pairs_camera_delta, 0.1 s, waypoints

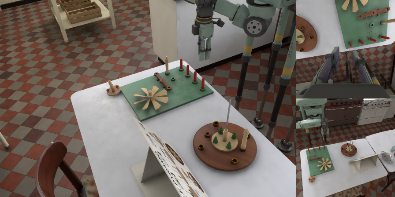R 237 -197 1140, 9 77 63, -21 -61 77, 36. Base. Camera 846, -9 -76 -64

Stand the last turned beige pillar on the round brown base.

position x=-29 y=-26 z=+41 rotation rx=+0.4 ry=-1.0 rz=-0.5 | base forward=+0 left=+0 turn_left=+0.0
